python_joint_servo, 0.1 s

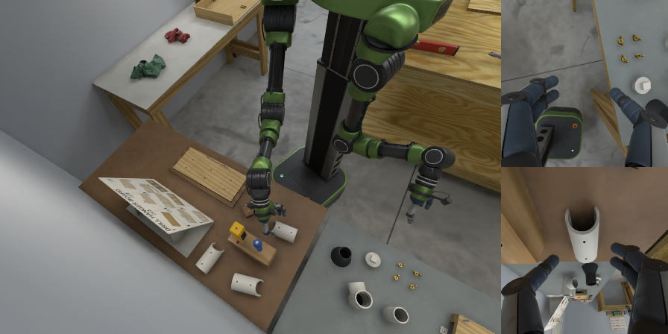R joints -40 38 64 11 -57 -160, 560 288 941, -19 38 -91, -89 -46 0, 76, tips 0 -47 146, 12 46 147, -12 46 147. L joints 96 -6 130 46 -101 97, 130 606 966, 5 37 -93, 100 2 6, 76, tips 0 47 146, 12 -46 147, -12 -46 147. Torso joints 642. Base. Camera 744 519 1907, -24 -46 -86, -78 62 -11
right.servo_j([-0.706, 0.655, 1.125, 0.200, -0.995, -2.787])
right.gripper.move(0.076)
right.move_thumb(0.000, -0.047, 0.146)
right.move_index(0.012, 0.046, 0.147)
right.move_middle(-0.012, 0.046, 0.147)
left.servo_j([1.683, -0.106, 2.278, 0.811, -1.771, 1.686])
left.gripper.move(0.076)
left.move_thumb(0.000, 0.047, 0.146)
left.move_index(0.012, -0.046, 0.147)
left.move_middle(-0.012, -0.046, 0.147)
torso.move(0.642)
base.move(0.000, 0.000, 0.000)

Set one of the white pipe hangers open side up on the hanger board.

right.servo_j([-0.718, 0.654, 1.028, 0.196, -0.897, -2.787])
right.gripper.move(0.077)
right.move_thumb(0.000, -0.048, 0.146)
left.servo_j([1.683, -0.106, 2.278, 0.810, -1.771, 1.686])
